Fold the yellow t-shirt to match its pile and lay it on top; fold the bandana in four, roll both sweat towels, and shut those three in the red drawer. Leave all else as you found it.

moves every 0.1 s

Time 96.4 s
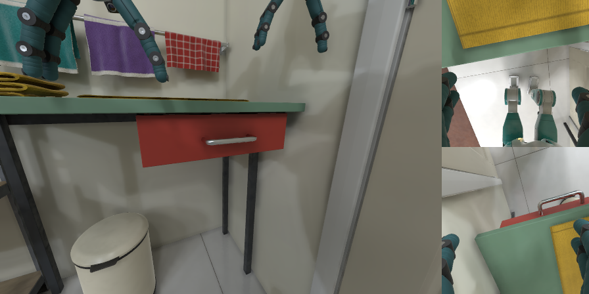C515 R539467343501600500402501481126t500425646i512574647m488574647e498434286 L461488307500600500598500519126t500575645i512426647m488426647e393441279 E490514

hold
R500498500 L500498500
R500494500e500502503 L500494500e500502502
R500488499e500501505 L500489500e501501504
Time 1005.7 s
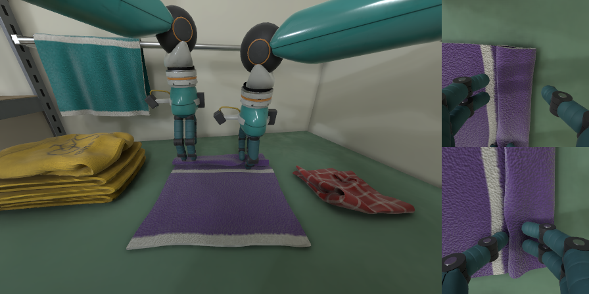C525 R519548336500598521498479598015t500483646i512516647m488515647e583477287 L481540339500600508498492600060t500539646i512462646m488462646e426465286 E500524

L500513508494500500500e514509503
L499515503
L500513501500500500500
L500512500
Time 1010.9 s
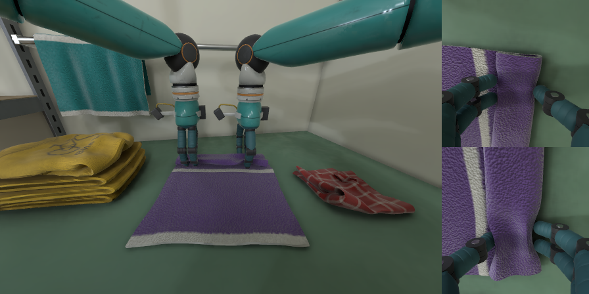C525 R519549342500600502498498600045t500468645i512530647m488530646e572479289 L481547341500600502498498600044t500531646i512470647m488470647e431471287 E500524

R500497492 L500497492
R500497493499500500500 L500497494
R500497494 L500497494
R500497494 L500497494
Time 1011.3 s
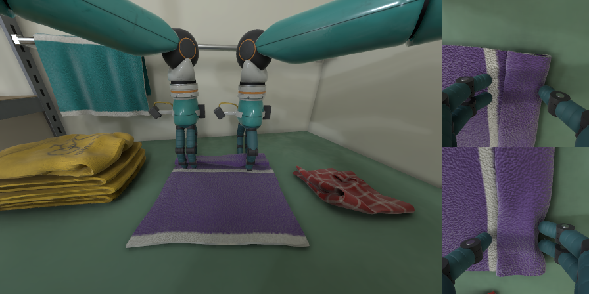C525 R519548339500600502498498600054t500464645i512534647m488535646e575478289 L481546338500600502498498600053t500536646i512465646m488465646e429470287 E500524

R500498493 L500497493
R501498493 L500498493
R501499492 L500499493
R500499492 L501499492
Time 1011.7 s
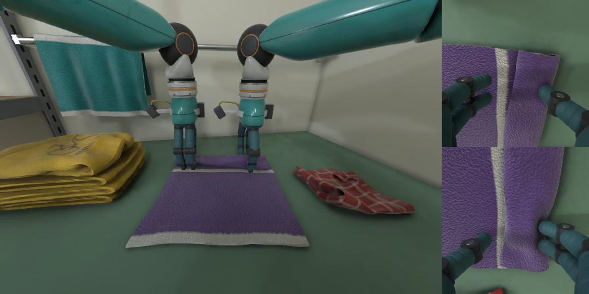C525 R520547335500600502498498600054t500464645i512535647m488535646e577478289 L481545335500600502498498600054t500536646i512465646m488465646e427469286 E500524

R500500492e505496499 L500499492
R500500492 L500500492
R500500492 L500500492
R500500492 L500501492e496495499
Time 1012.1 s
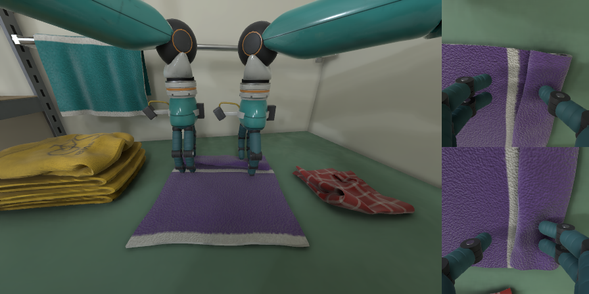C525 R519547332500600502498498600054t500464645i512535647m488535646e579477288 L481545331500600502498498600054t500536646i512465646m488465646e425468286 E500524

R500500493 L500500493
R500500496 L500500496
L500499499
hold
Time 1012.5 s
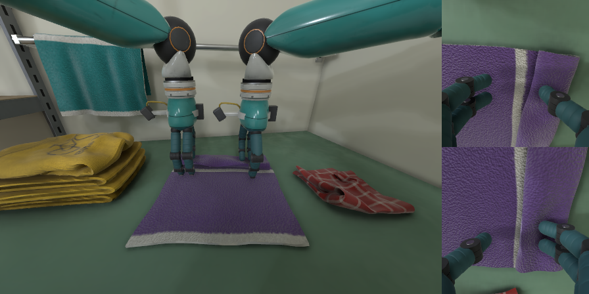C525 R519547330500600502498498600054t500464645i512535647m488535646e581477288 L481545329500600502498498600054t500536646i512465646m488465646e424466285 E500524

L500500500
L500499500t500504500i500496500m500496500
L500494498t500513500i500487500m500487500
L500488498t500514500i500485500m500486500
L500486507i500489500
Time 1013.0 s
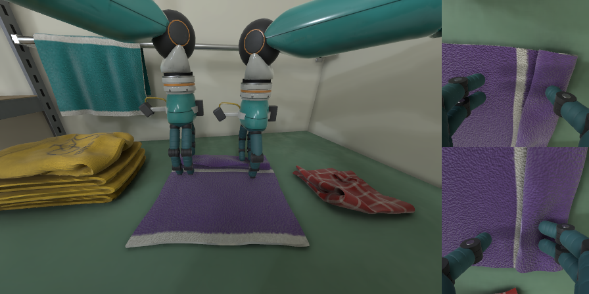C525 R519547330500600502498498600054t500464645i512535647m488535646e581477288 L481542328500600502498498600074t500546646i512455647m488455647e423465285 E500524

L500490517499500500500m500495500
L500498524
L499507525499500500500
L500515516
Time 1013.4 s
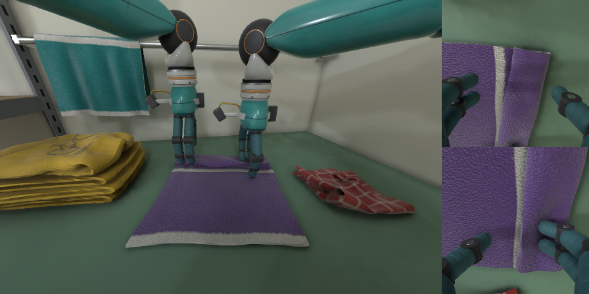C525 R519547330500600502498498600054t500464645i512535647m488535646e581477288 L481541338500600500498500600083t500550646i512450647m488451647e429467287 E500524

L500520505
L500518500
L500514500
L500507500
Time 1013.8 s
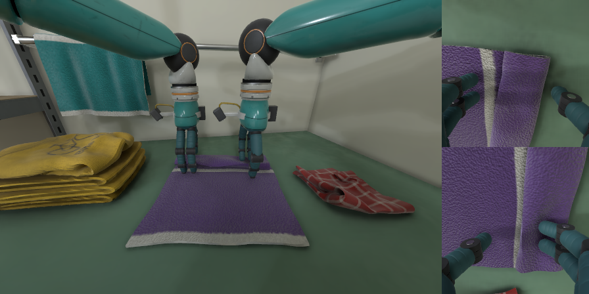C525 R519547330500600502498498600054t500464645i512535647m488535646e581477288 L481548339500600500498500600083t500551646i512450647m488451647e431472287 E500524

hold
hold
L500501499501500500500t500490500i500508500m500508500
L500501498t500487500i500512500m500512500
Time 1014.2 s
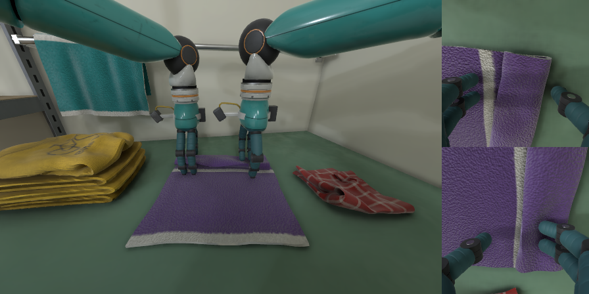C525 R519547330500600502498498600054t500464645i512535647m488535646e581477288 L481549339500600501498499600080t500548646i512451647m488452647e431472287 E500524

L500501498501500500500i500512500m500512500e499495500
L500501498t500502500i500501500m500501500
R500500500 L500500497502500500500t500495499i500506499m500506499
L500500497504500500500t500489498i500509499m500509499
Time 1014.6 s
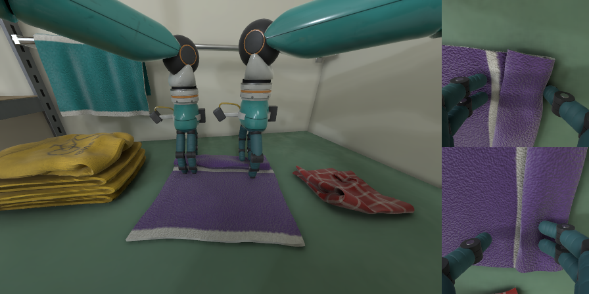C525 R519547330500600502498498600054t500464645i512535647m488535646e580477288 L481549338500600502498498600063t500541646i512461646m488461646e429470287 E500524

L500499496504500500500t500488498i500509499m500509499
L500499496504500500500t500490499i500509500m500509500
L500499497505500500500t500495500i500506500
L500498497505500500500m500504500
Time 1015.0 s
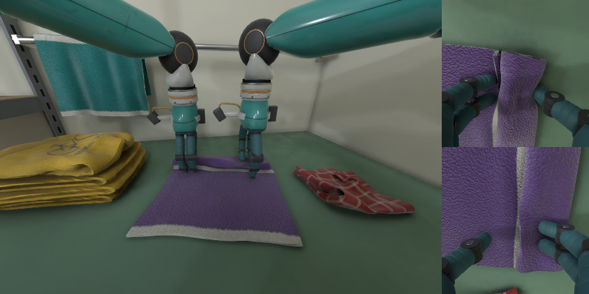C525 R519547330500600502498498600054t500464645i512535647m488535646e581477288 L481548336500600509498491600039t500527644i512471645m488471646e426469286 E500524

L500498496505500500500i500503501m500503500
L500499496506500500500t500500501
L500499496506500500500t500501501
L500499496505500500500
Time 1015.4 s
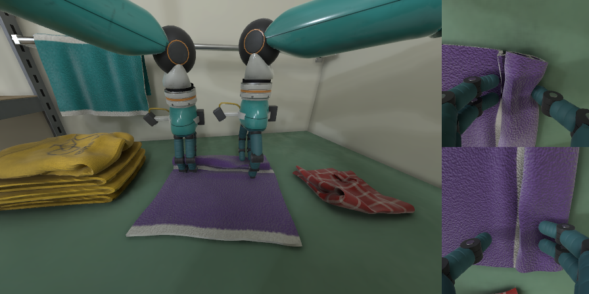C525 R519547330500600502498498600054t500464645i512535647m488535646e581477288 L481548335500598517498483598036t500527645i512474646m488474646e423466285 E500524

L500499498504500500500
L501499499504500500500
hold
hold
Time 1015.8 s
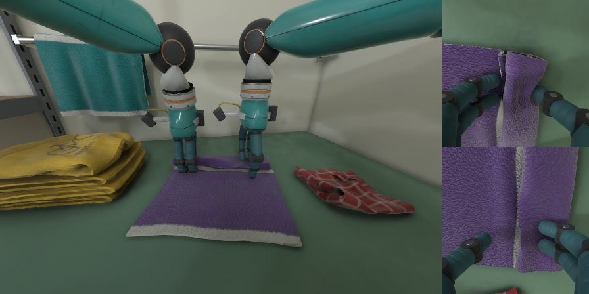C525 R519547330500600502498498600054t500464645i512535647m488535646e581477288 L482547334499597523498477597036t500528645i512474646m488474646e422465285 E500524

hold
L499495501
L499491502i500499500
L500489501498500500500
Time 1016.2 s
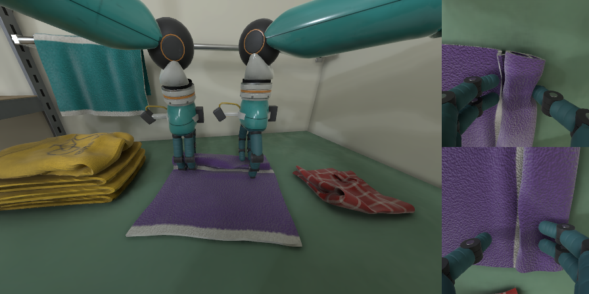C525 R519547330500600502498498600054t500464645i512535647m488535646e581477288 L481545334500597523498477597037t500528645i512474646m488474646e422464285 E500524

L500490499497500500500
L500491496496500500500t500504500i500496500m500495500
L500494493495500500500t500510500i500491500m500490500
L501500492496500500500
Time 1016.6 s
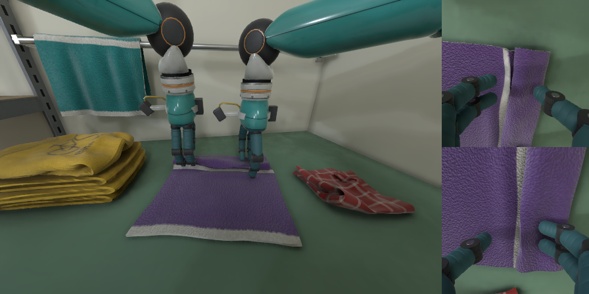C525 R519547330500600502498498600054t500464645i512535647m488535646e581477288 L481542333500599517498483599045t500532645i512470646m488470646e421463284 E500524

L500507494
L500511496499500500500
L500511498
L500511499
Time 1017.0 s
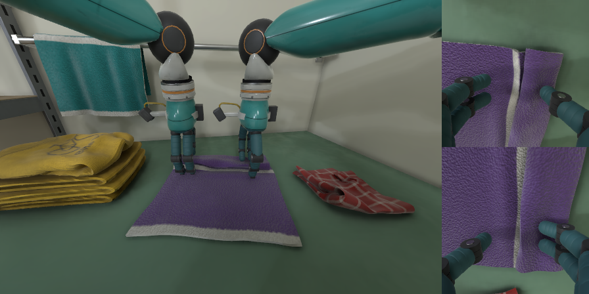C525 R519547330500600502498498600054t500464645i512535647m488535646e581477288 L481545331500599515498485599056t500537645i512465646m488464646e422465285 E500524

L500511500499500500500
L500507500e503501501
hold
Lm500500501
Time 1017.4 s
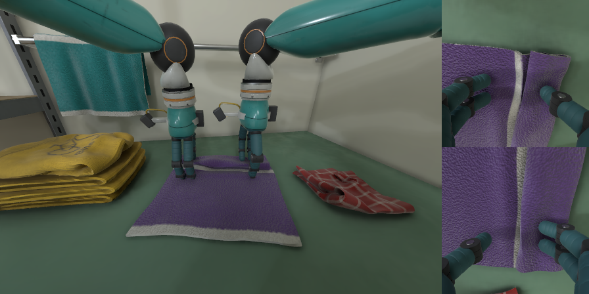C524 R519547330500600502498498600054t500464645i512535647m488535646e581477288 L481548331500599514498486599056t500537645i512464646m488464646e422466285 E500524

hold
R500499500t500504500i500496500m500496500 Lt500496501i500504501m500504501
R500494500t500512500i500488500m500488500 L500496500t500488500i500511500m500512500
R500488500t500512500i500488500 L500491501t500488500i500512500m500512500
R500487500t500502500i500498500m500498500 L500487501t500498500i500502500m500502500
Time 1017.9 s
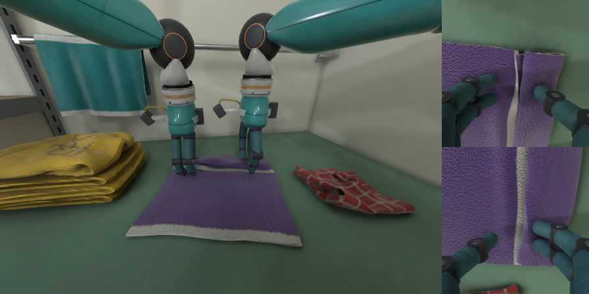C525 R519544330500600502498498600036t500473645i512526647m488526646e581475288 L481546331500599514498486599038t500528645i512473647m488473647e422465285 E500524

R500489501t500506498i500495498m500496499 L500487501t500494499i500505499m500504499
R500493505499501500500t500501500i500498500m500499500 L500489505497501500500t500497500i500503500m500504500
R501496510499502500500t500506499i500495499m500496499 L500492510495502500500i500502500m500503500
R501498513499502500500t500508498i500494499m500494499 L501494513495502500500t500494498i500505499m500505499
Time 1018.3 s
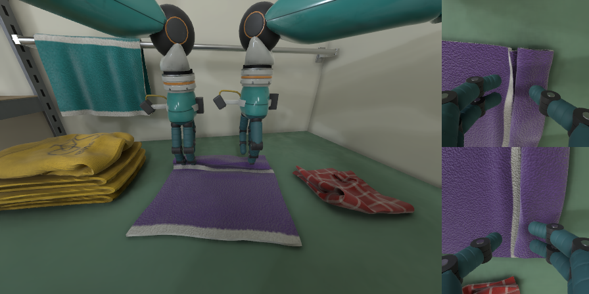C524 R520541332500600501499499600029t500477645i512522646m488524646e580474288 L481541333500599510499490599031t500524645i512476646m488477646e423464285 E500524

R501498514499501500500t500500501i500500501m500498501 L501496514496502500500t500499500i500501500m500501500
R500498514499501500500t500500501i500499500m500500501 L501496514496502501500t500496499i500503499m500503499
R500499514499502500500t500496502i500502501 L501497514496501501500t500501501i500499501m500500501
R500499514 L501497514496501500500t500497500i500502500m500503500
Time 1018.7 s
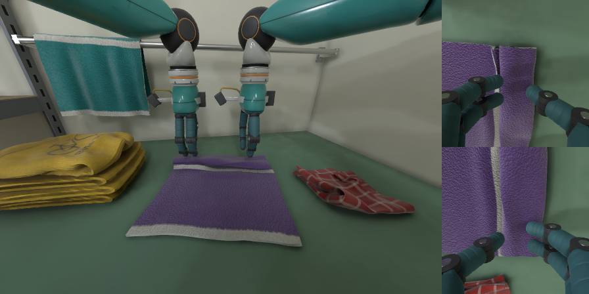C525 R520540338500600499502501600025t500479645i512520646m488521646e575474289 L482539339500600503502497600025t500521644i512479646m488479646e429466287 E500524

R501500514499501500500t500498500 L500498514496502500500t500502501i500499501m500499501
R501501514496502500500i500501500 L500501514494502500500
R500504513494501500500 L500505512492501501500
R500509509493500500500 L501510508492500501500m500499500
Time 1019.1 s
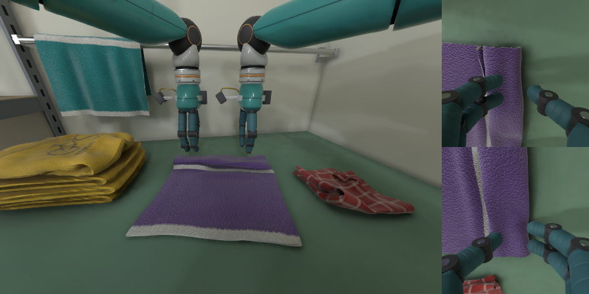C524 R520541344500600493504507600028t500477645i512522647m488522646e567476290 L482540344500600494504506600027t500522645i512478647m488479647e440470288 E500524

R500512505493500500500 L501512504493500500500
R500513502495500500500 L500514501494500500500
R499514500497500500500 L499514500496500501500
R500514499 L499514499498500501500
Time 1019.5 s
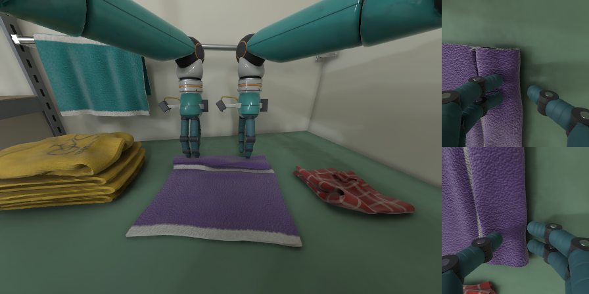C525 R520546345499599485504515599028t500477645i512522647m488522646e558479290 L482545345500599485504515599027t500523645i512478647m488478647e451477288 E500524

R500513499 L500513499499500500500
R500508499 L500508499499500500500
hold
L500503500
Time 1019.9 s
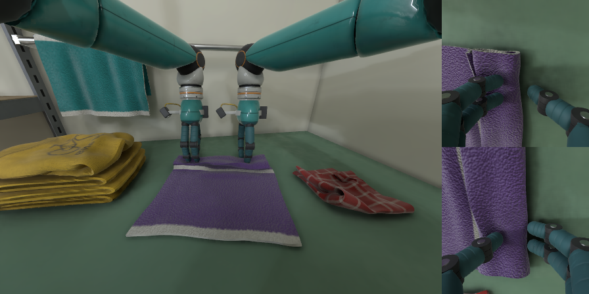C524 R520550344500599485504515599028t500477645i512522647m488522646e557481289 L482548345500599483504517598027t500523645i512478646m488479646e453479287 E500524

hold
Lm500498500
R500499501 L500501500
R500491501t500499501 L500493501m500498501
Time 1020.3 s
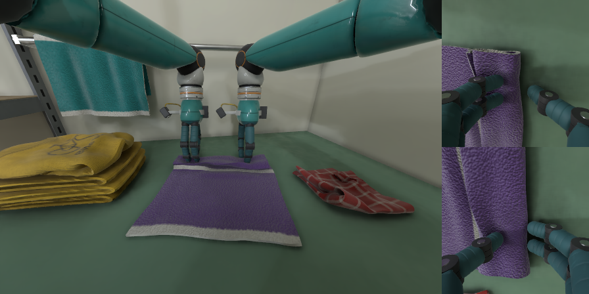C524 R520549344500599484504516599027t500477645i512522647m488522646e557481289 L482548345499598483504517598027t500523645i512479646m488479646e453479287 E500524

R500483500501500500500 L500485501501500500500
R500481496504500500500e521485501 L500481498505500500500e473479503
R500484492507500500500 L500483493508500500500e460475502
R500489485508500500500 L499487487509500499500m500501500e457477500
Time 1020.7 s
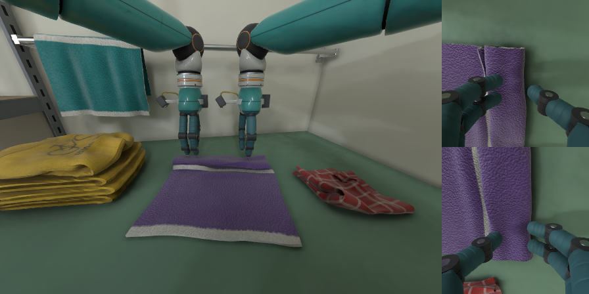C524 R520542342500600492503508600028t500476646i512522647m488522646e566476290 L482541343499600491504509599028t500523645i512478647m488477647e443471288 E500524

R499494480508500500500t500501500 L500492483509500499500
R499496478507500500500 L500494480508500499500
R499498477505500500500 L500498478506500499500
R499501477503500500500 L499501478503500499500
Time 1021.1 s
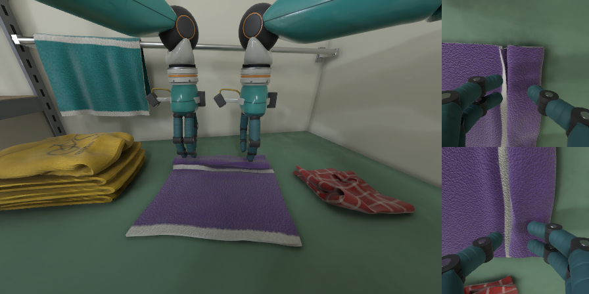C524 R520540333500600502504498600028t500477646i512522647m488522646e579474289 L482539334500600502504498600028t500523645i512478647m488478647e428464286 E500524

R500502478502500500500 L499502478502500499500
R500503478501500500500 L499503478502500500500
R499505478501500500500 L499504478502500500500e488493496
R499509480502500500500 L499507481
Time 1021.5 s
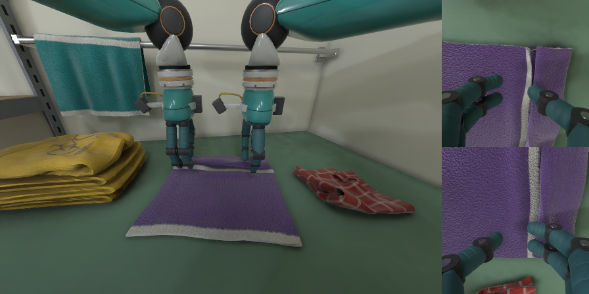C525 R519542323500600505504495600027t500477646i512522647m488522646e585474287 L481541325500600506504494600028t500523645i512478647m488478647e421462284 E500524

R499513483 L499512483501500500500
R499517489502500500500e503505499 L499518488502500500500
R499519494502500500500 L500520493502500500500
R500514497501500500500 L500514497
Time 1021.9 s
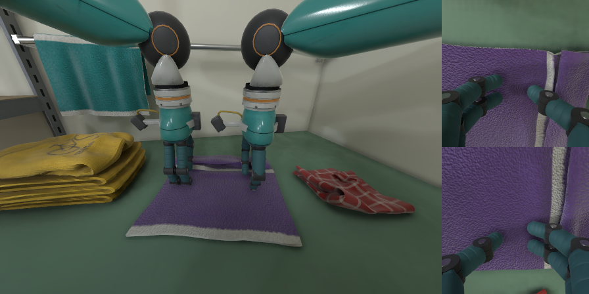C525 R519549319500600508504492600027t500477646i512522647m488522646e586476287 L481548320500600508504492600028t500523645i512478647m488478647e419464284 E500524

hold
Rt500499500
hold
Rt500498500 L500501500
L500501500501500500500
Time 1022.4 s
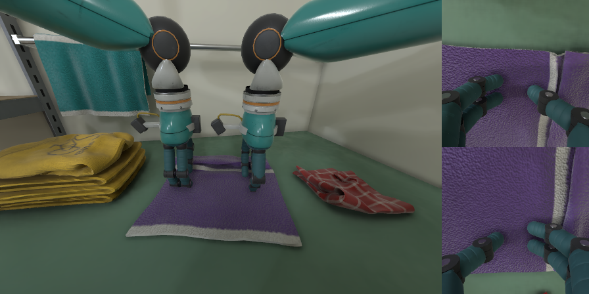C524 R519550319500600508504492600027t500478645i512522647m488522646e587477286 L481549320500600508504492600027t500523645i512478647m488478647e419465284 E500524

R500501502t500491500i500507500m500507500 L500501502t500507500i500493500m500493499
R501501506t500480500i500515500m500515500 L500500506500500500500t500515500i500482500m500482499
R501501509t500469499i500522500m500522500 L500500510499500500500t500522500i500471499m500471499
R501500511499500500500t500461497i500526500m500526500 L501500512498500500500t500525500i500463497m500463497
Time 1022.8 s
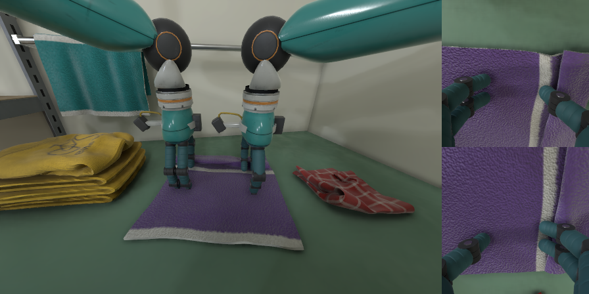C524 R519549322500600508504492600065t500456645i512539647m488539647e586477287 L481548323500600507504493600065t500540646i512458646m488458646e420465284 E500524

R500500512498500500500t500458494i500527500m500527500 L501500512498500500500t500529499i500458494m500458494
R500500513498500500500t500458490i500527500m500527500 L500500511t500528499i500461492m500460491
R500499512t500475493i500518499 L500499512499500500500t500517500i500470492m500477495
R501498511499500500500t500498502m500510499 L501499512i500495501m500501503
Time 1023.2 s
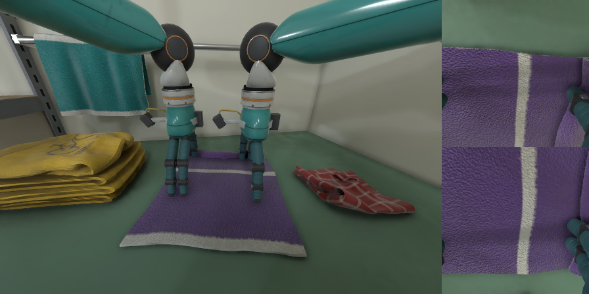C525 R519549327500600505504495600126t500412637i512568647m488569647e583478287 L481548328500600505504495600126t500570646i512413639m488415639e423467285 E500524

R501499511t500512507 L501500511499500500500t500502500i500512506m500512507
R500501511t500514508 L500501510i500516507m500513506
R500502509t500510505 L500501508i500511504
L500501504i500505502
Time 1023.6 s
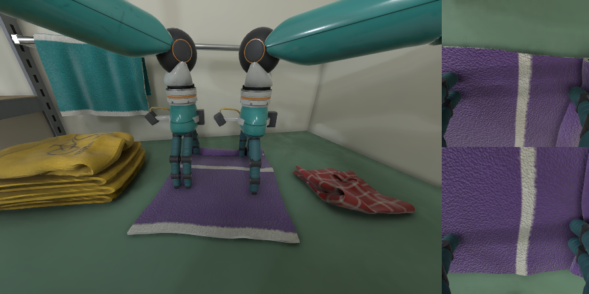C525 R520549331500600504504496600126t500426645i512569647m488570647e581478288 L482548332500600504504496600126t500571646i512428646m488429646e425468286 E500524

R500500501500500500500t500504501 Lt500499501i500504502m500503501
Rt500504501 Lt500496502i500506502m500505502
hold
Lm500503501
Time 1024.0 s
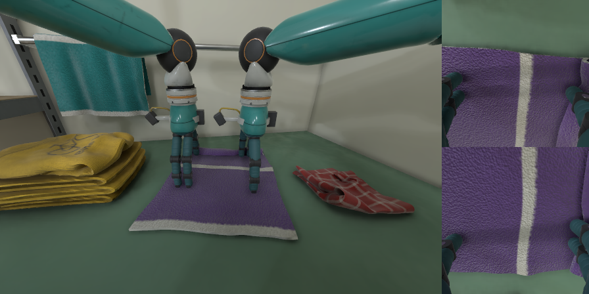C524 R520549331500600504504496600124t500429646i512570647m488570647e581478288 L482548332500600504504496600119t500568647i512432647m488432648e425468286 E500524

Rt500502500 L500501501t500499500i500502500
Lt500500499i500501500m500501500
Lt500501499
Rt500501500 L500501500500500500500
hold
R500501501
Rt500500501
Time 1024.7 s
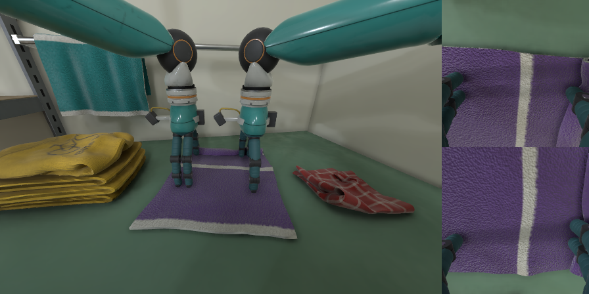C524 R520549331500600504504496600123t500430645i512570647m488570647e581478288 L482548332500600504504496600118t500568646i512433647m488433647e426469286 E500524

Lt500501500
R500501500 Lt500501499m500500499
hold
L500500500
Rt500500499 L500496499
L500492498m500501500
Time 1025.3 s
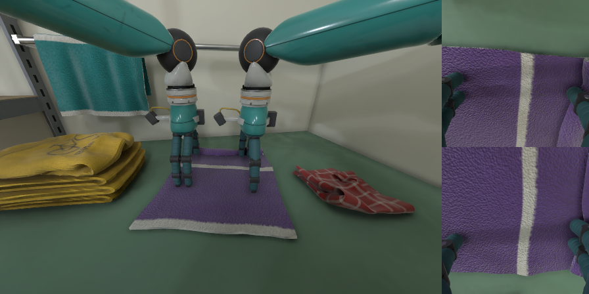C525 R520549331500600503504497600123t500429646i512570647m488570647e580478288 L481548332500600504504496600119t500569646i512433647m488433646e425468286 E500524

L500489499e499490499
L500487500t500502500i500497499m500497500
L500487500
L500489500
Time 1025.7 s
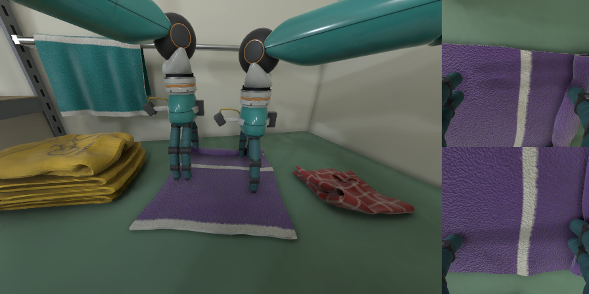C524 R520550331500600504504496600124t500429645i512570647m488570647e580478288 L482543332500600504504496600123t500571645i512432647m488431646e425465285 E500524

Rt500499501 L500488501
L500487501i500499500
L500491500
hold
